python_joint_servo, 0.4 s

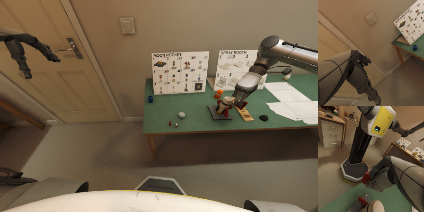R joints 73 73 -68 88 135 -101 -91, 535 -374 188, -18 -5 -98, -62 78 8, 0, tips 17 43 135, 26 60 135, 7 58 136, -11 46 61. L joints 9 85 31 128 87 -95 38, 470 480 383, 0 0 -100, -100 0 0, 104, tips 9 10 133, 25 -112 135, 7 -113 135, -11 -113 131. Torso joints 636. Base. Camera 132 7 591, 65 6 -76, 9 -100 0
right.servo_j([1.265, 1.269, -1.185, 1.540, 2.360, -1.769, -1.588])
right.gripper.move(0.000)
right.move_thumb(0.017, 0.043, 0.135)
right.move_index(0.026, 0.060, 0.135)
right.move_middle(0.007, 0.058, 0.136)
right.move_ring(-0.011, 0.046, 0.061)
left.servo_j([0.150, 1.488, 0.541, 2.234, 1.515, -1.659, 0.656])
left.gripper.move(0.104)
left.move_thumb(0.009, 0.010, 0.133)
left.move_index(0.025, -0.112, 0.135)
left.move_middle(0.007, -0.113, 0.135)
left.move_ring(-0.011, -0.113, 0.131)
torso.move(0.636)
base.move(0.000, 0.000, 0.000)

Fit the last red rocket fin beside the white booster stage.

right.servo_j([1.401, 1.032, -1.336, 1.459, 2.245, -1.942, -1.914])
right.move_thumb(0.019, 0.060, 0.128)
right.move_index(0.024, 0.052, 0.132)
right.move_middle(0.007, 0.050, 0.132)
left.servo_j([0.147, 1.484, 0.544, 2.236, 1.515, -1.660, 0.656])
